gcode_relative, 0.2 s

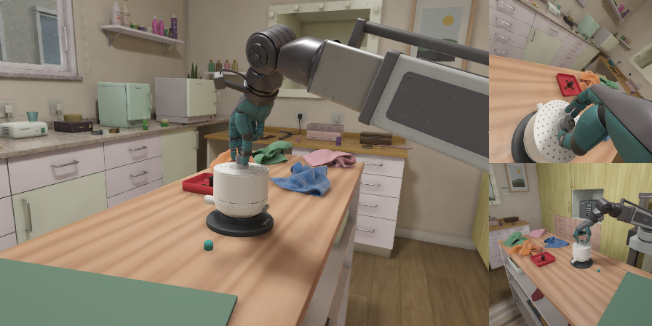R 643 -187 149, 0 0 -100, 65 -76 0, 35, tips 15 23 122, 24 73 123, 7 72 123, -9 31 77, -18 32 68. Base. Camera 368 434 284, 39 -90 -22, -92 -40 3

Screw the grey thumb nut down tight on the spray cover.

G91 G1 X-0.7 Y0.2 Z-0.2 A-0.4 B0.3 C23.6 S34.7
M100 (little) -0.4 0.8 1.3
